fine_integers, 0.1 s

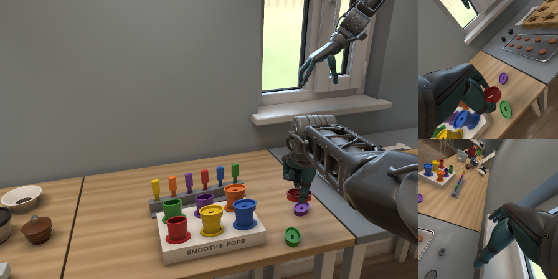R 355 -379 293, 0 0 -100, 91 42 0, 96, tips 15 -12 123, 21 106 124, 4 106 125, -13 107 122. L 321 130 141, 1 1 -100, -40 92 1, 20, tips 15 -22 124, 15 -69 125, 7 -44 66, -10 -40 58. Base. Camera 235 801 568, 40 -83 -40, -91 -42 -4
35451,-37900,29314,-16941,-26419,3,9600,1495,-1204,12306,2111,10565,12424,396,10633,12532,-1253,10669,12162,32140,13038,14051,-6333,30693,118,1990,1476,-2160,12412,1536,-6914,12529,664,-4386,6642,-980,-4039,5833,0,0,0

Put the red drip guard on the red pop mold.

35453,-37897,29323,-16941,-26419,12,9600,1492,-1200,12307,2112,10562,12425,393,10631,12533,-1256,10666,12164,37546,16265,14051,-7401,30456,122,495,1522,-3236,12208,1661,-5818,12295,664,-4386,6342,-979,-4118,5697,8,4,-1
